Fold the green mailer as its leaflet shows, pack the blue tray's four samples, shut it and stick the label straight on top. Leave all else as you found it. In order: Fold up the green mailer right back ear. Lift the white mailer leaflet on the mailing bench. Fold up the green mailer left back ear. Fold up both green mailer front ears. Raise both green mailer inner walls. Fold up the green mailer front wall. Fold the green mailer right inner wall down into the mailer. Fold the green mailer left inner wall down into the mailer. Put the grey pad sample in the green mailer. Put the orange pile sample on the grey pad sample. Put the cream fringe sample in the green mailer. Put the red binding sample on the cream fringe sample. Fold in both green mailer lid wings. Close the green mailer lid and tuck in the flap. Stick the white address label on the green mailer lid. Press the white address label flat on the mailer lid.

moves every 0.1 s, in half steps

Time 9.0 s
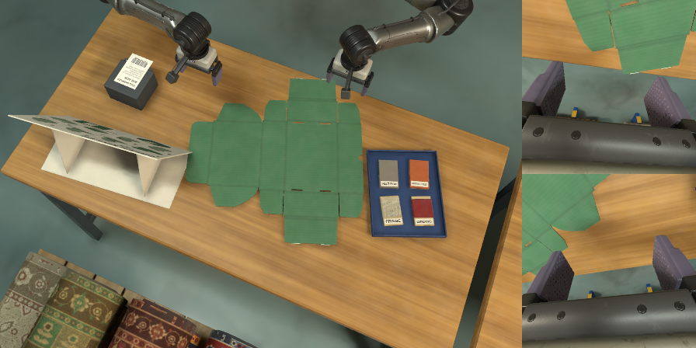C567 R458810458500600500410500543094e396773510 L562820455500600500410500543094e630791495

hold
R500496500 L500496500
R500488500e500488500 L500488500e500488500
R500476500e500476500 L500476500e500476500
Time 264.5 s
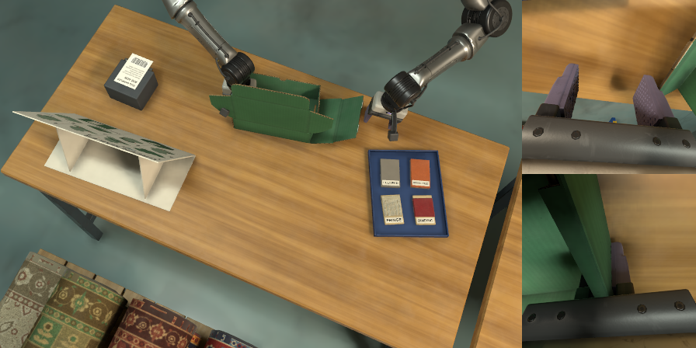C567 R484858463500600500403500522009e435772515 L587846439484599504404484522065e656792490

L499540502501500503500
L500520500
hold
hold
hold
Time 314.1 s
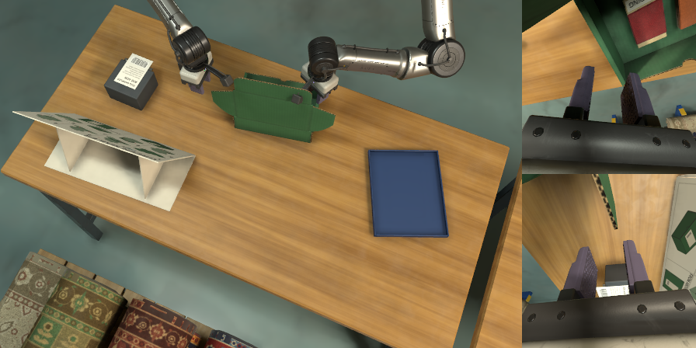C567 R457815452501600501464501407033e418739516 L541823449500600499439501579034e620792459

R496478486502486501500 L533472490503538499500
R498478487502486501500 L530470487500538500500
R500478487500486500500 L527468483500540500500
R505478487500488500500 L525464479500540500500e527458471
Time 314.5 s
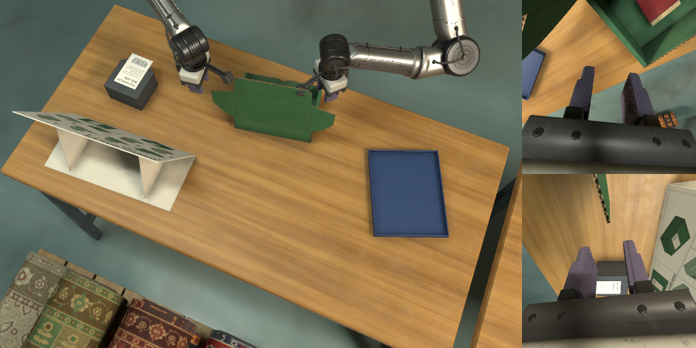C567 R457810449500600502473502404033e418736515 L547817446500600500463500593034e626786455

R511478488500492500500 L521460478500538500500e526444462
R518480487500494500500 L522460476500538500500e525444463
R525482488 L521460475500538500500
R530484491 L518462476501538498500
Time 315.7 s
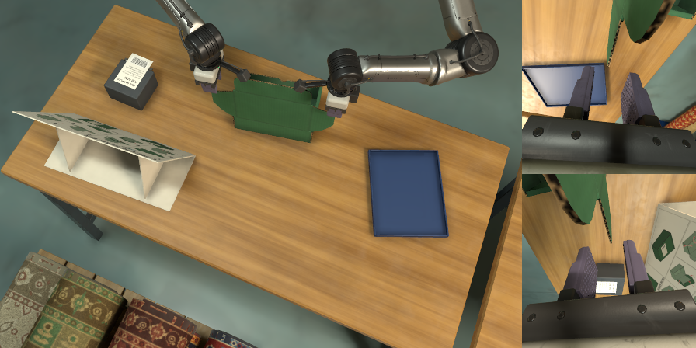C567 R467803445500600502477502403033e423732508 L550803425501600502523498597034e628768441

hold
R500502500 L500502500
R502512501 L499512502
R504526502 L498526504
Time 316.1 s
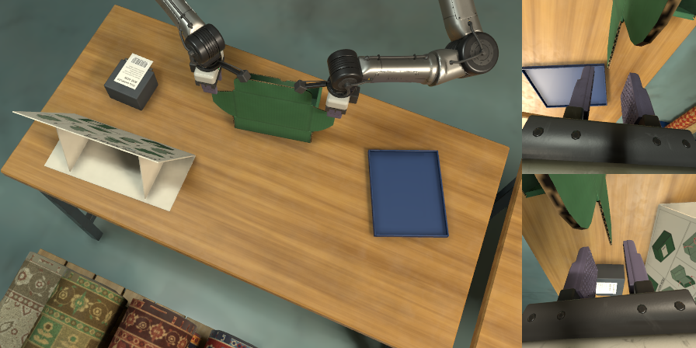C567 R467805445500600502477502403033e423733508 L549804426501600502523498597034e629768442

R504542502 L498542504
R504552502498500499479 L498552504497500501478
R504546505498508499500 L499548506497494501500
R506532510500518500500 L500534512500484500500
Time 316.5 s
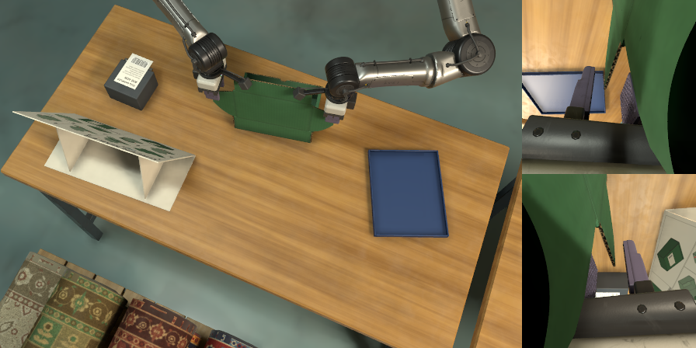C567 R468814446501600502473502404033e424739508 L549814427500600501520499598028e629772444

R507514513500528500500 L501516514500472500500
R506504515499534502500 L500504516500464500500
R507500515499538502500e494496506 L501500519500462500500
R509500516500538500500 L498500520500462500500
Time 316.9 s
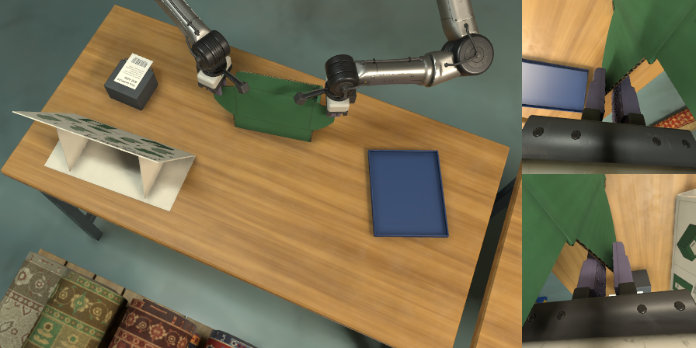C567 R470815449500600501450501413013e423740509 L549815430500600501495499600012e629775446

R509500516500538500500 L498500520498462499500
R511500517500538500497 L496500520500462500500
R515500515500540500509 L494500519500460500500
R516500513501540498500 L492500519500460500500
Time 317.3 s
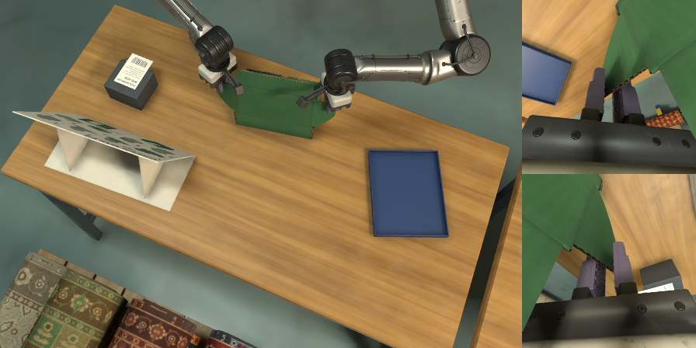C567 R472815452500600501428501430014e422741511 L549815434500600501468499595013e629778448

R517500511501538498500 L492500519500462500500
R517500511502538501490 L490500518500462500493
R519500511502538501500e505502496 L489500517500462500493
R520500509500538500500e505502496 L487500516500460500493
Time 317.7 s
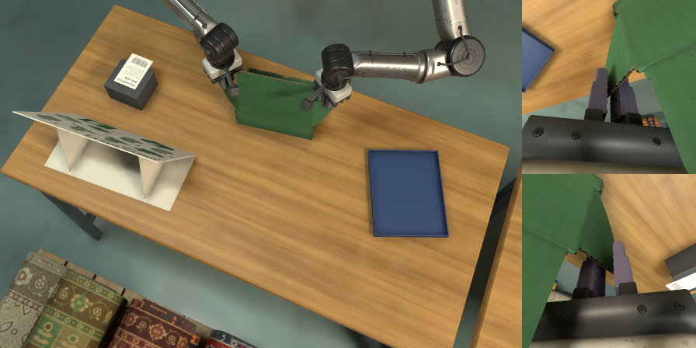C567 R475815455500600501412501452013e423742511 L547815438500600501443500582005e627781450

R519500508500538500500e504504497 L487500516500460500500e489500496
R517500507500540500494e503506499 L488500514500460500500e491496491
R513500505501540503500 L490500510501460498500e489502499
R516500504502540501495 L487500511501460498500e488502498
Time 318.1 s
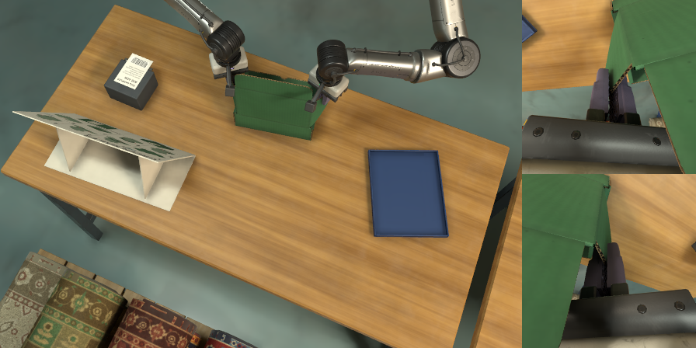C567 R479815456500600501402500478003e424743510 L544815441501600501423500563006e624782450

R516500504500540500500 L485500510500460500500e489494492
R519500503500540500500 L484500509500460500490
R520500502500538500500 L484500509500460500500e485506499
R516500500500538500500 L485500507500460500500e488496493
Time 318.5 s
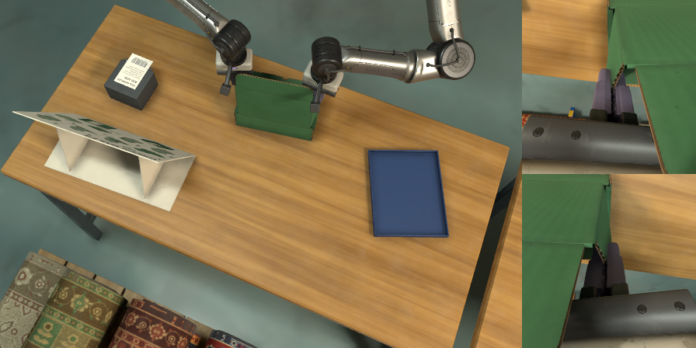C567 R483815456501600501400501505002e425745509 L541815443501600501408500540002e621782449

R516502500497538501500 L485502506497462501500e489498494
R517504502495538502500 L486504508495462502500e488508505
R517510511485532503500 L488508518486468504500
R516516520477524504500 L493514526478474506500
